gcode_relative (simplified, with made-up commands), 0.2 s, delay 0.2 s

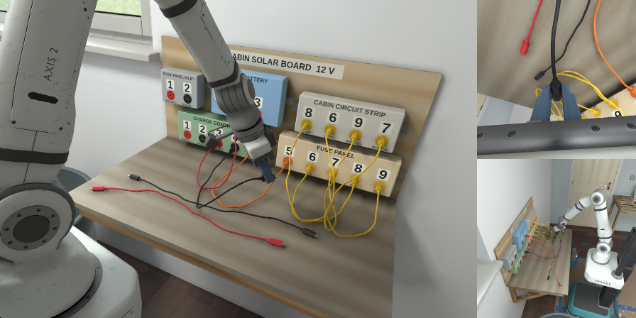R 514 -156 159, 30 -28 -91, 67 74 -1, 15. Camera -70 -435 547, 75 47 -48, 55 -83 6

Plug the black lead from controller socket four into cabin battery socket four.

G91 G1 X12.7 Y41.4 Z16.4 A0.0 B0.3 C5.5 S0.0
